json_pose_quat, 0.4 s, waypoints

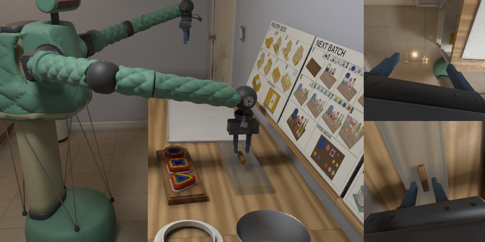R 981 -451 85, 1 0 -100, -97 -23 -1, 34. L 630 608 315, 0 0 -100, 0 -100 0, 110. Base. Camera 930 -1704 704, -13 92 -38, 99 14 0
{"right": {"position": [0.981, -0.451, 0.085], "rotation": [0.003, -0.785, 0.619, -0.001], "gripper": 0.034}, "left": {"position": [0.630, 0.608, 0.315], "rotation": [0.001, -1.000, -0.001, 0.001], "gripper": 0.110}, "base": [0.000, 0.000, 0.000]}

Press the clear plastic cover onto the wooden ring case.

{"right": {"position": [0.983, -0.452, 0.051], "rotation": [0.002, -0.788, 0.616, -0.001]}, "left": {"position": [0.630, 0.609, 0.314], "rotation": [0.000, -1.000, -0.001, 0.001]}}
